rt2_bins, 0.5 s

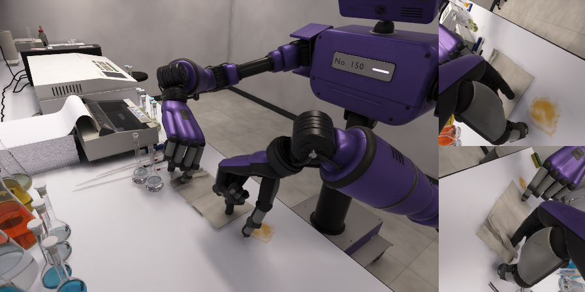R 929 -123 28, 34 0 -94, -9 100 -4, 28, tips 26 45 217, 26 123 220, 11 76 129, -17 70 115, -37 68 104. L 884 172 32, 36 4 -93, 13 99 9, 44, tips 26 -33 218, 27 -130 220, 11 -76 130, -17 -70 115, -37 -68 104. Camera 1256 593 583, -50 -71 -50, -83 56 4

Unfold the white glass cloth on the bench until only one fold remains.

0 129 118 129 115 127 129 255 130 149 123 131 107 123 128 127 119 128 129 121 129 129 122 128 128 128 128 128 128 186 128 128 128 128 128 128 128 128 128 128 128 128 128 128 128
